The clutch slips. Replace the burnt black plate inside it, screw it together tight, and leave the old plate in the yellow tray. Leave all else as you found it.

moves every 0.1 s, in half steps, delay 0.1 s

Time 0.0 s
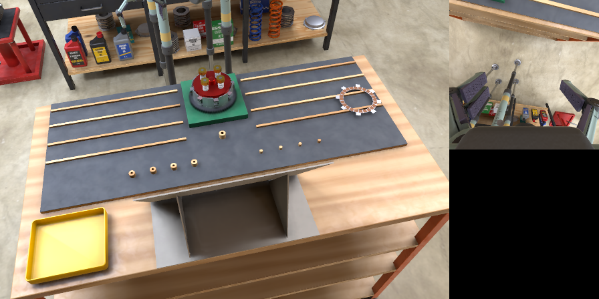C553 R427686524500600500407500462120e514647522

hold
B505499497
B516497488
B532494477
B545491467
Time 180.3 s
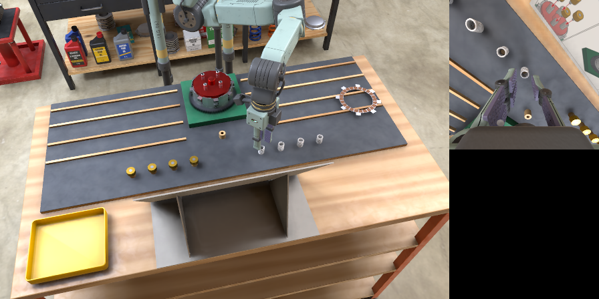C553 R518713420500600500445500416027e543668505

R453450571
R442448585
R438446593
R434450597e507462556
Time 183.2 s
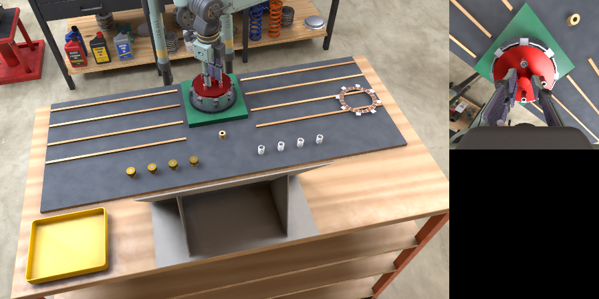C553 R483702472500600500445500416023e548655533

hold
hold
hold
hold
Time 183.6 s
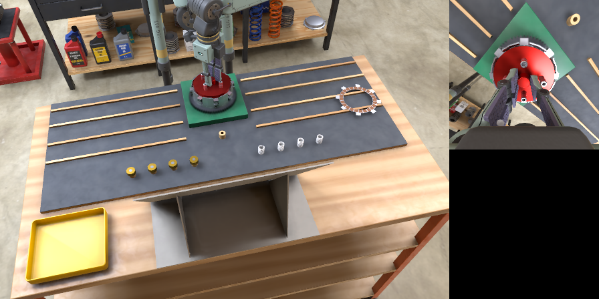C553 R483702472500600500445500416021e548655533

hold
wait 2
R500492500
R500486500
R500480500
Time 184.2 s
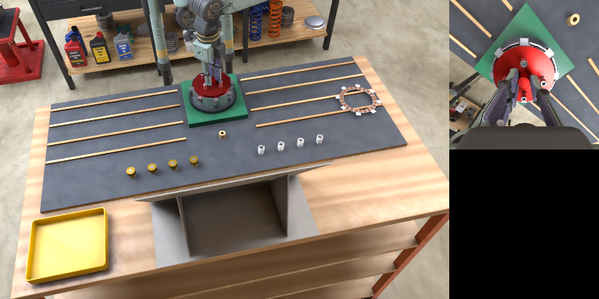C553 R483701472500600500445500416021e548655533

R500478500
R500474500
R500470500
R500468500500498500500
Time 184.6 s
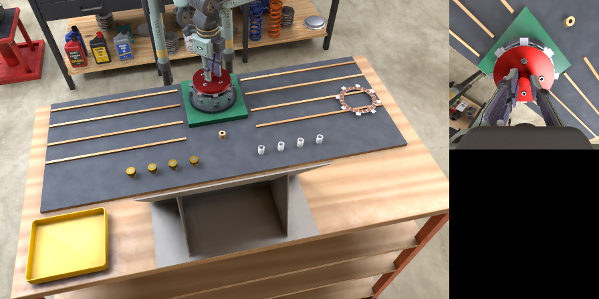C553 R483696472500600500445500416021e547653533

R500470500500494500500
R500478500500484500500e490476512
R500486500500474500500e490476516
R500488500500468500500e496490504
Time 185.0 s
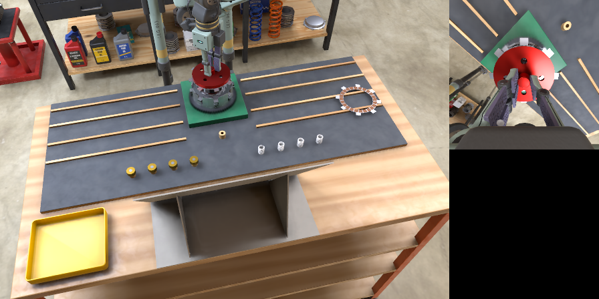C553 R483691472500600500455500411021e545649535

R500490500500472500500e504508492
R500494500500482500500e504510490
hold
R500498500
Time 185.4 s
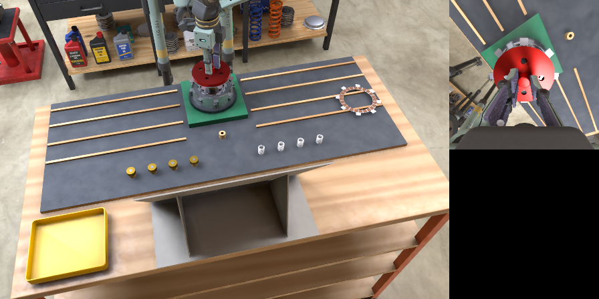C553 R483690472500600500467500406021e546650533

hold
R500498498
R494498484
R489496466
R481496440e485502436
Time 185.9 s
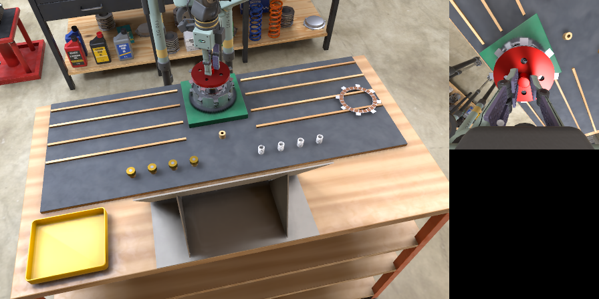C553 R482690468500600500467500406021e545649530

R476498419e482516410
R470502399
R466504391
R466508389
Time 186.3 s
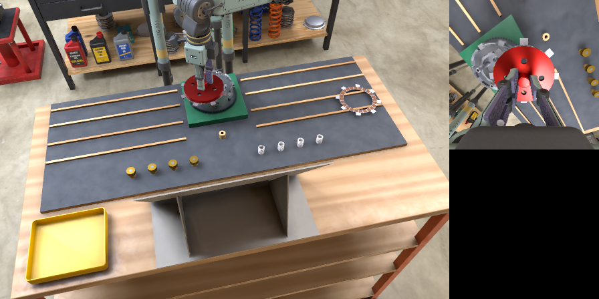C553 R476690449500600501467501406021e538650510

R466516389
R466526387
R466532391
R468534395
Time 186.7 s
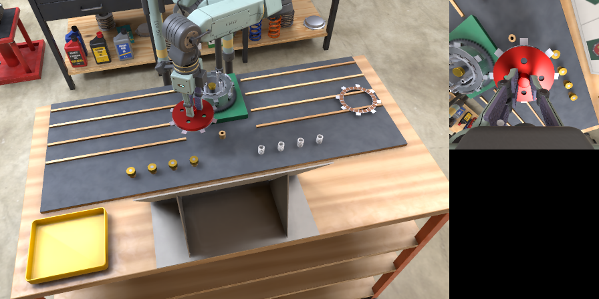C553 R469695426500600501467501406021e527653492

R470536403
R476532421
R481530438
R489534462
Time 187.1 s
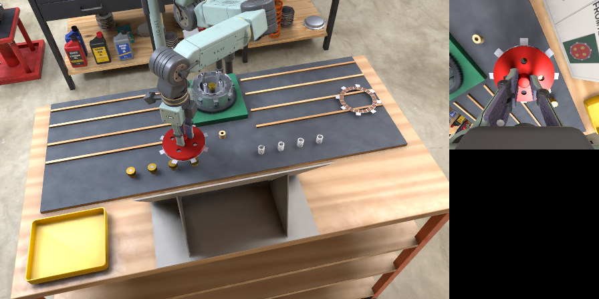C553 R464702409500600501467501406021e517657480

R496540480
R500538492
R500532498
R500526500
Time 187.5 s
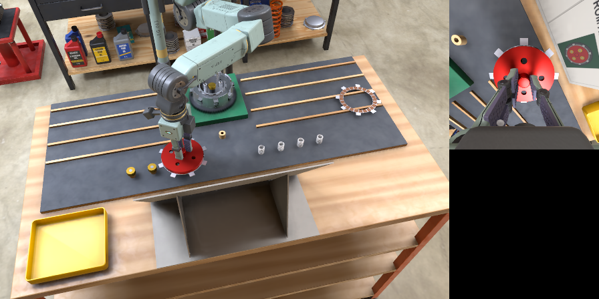C553 R463709406500600500467500406021e516661478

R500520500
R500518500
R500516500
hold
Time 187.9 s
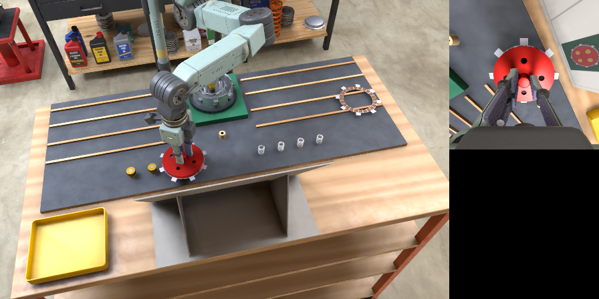C553 R463715406500600500467500406021e517663478

R500502502
hold
hold
hold
R500500500500500500510
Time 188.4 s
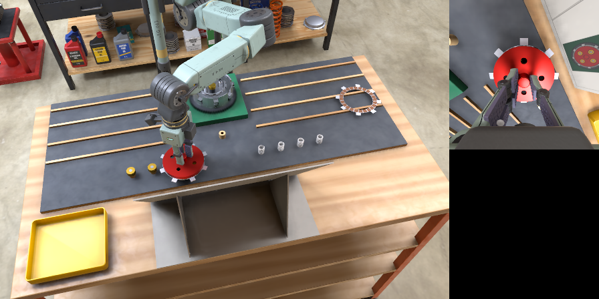C553 R463715407500600500467500406021e518664478

R500500500500500500509
hold
hold
R500494500
